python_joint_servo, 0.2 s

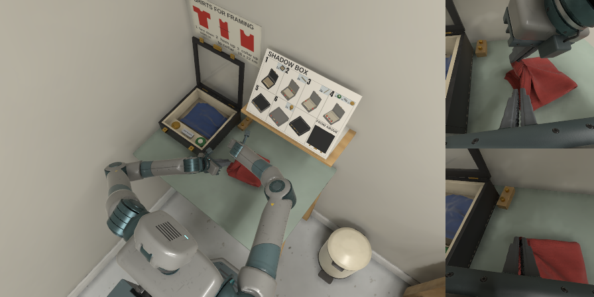R joints 79 -13 -115 57 -119 44 -91, 717 243 86, 46 28 -84, 11 -96 -25, 5. L joints 20 52 -46 120 23 -56 52, 599 261 87, 67 -22 -71, -17 -98 14, 5. Torso joints 824. Base. Camera 61 -284 1565, 35 36 -87, 61 -79 -9
right.servo_j([1.374, -0.229, -2.007, 1.003, -2.074, 0.768, -1.597])
right.gripper.move(0.005)
left.servo_j([0.355, 0.901, -0.795, 2.087, 0.393, -0.973, 0.907])
left.gripper.move(0.005)
torso.move(0.824)
base.move(0.000, 0.000, 0.000)

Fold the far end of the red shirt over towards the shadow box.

right.servo_j([1.377, -0.224, -2.010, 1.017, -2.091, 0.767, -1.579])
right.gripper.move(0.000)
left.servo_j([0.347, 0.879, -0.794, 2.086, 0.367, -1.006, 0.929])
left.gripper.move(0.042)
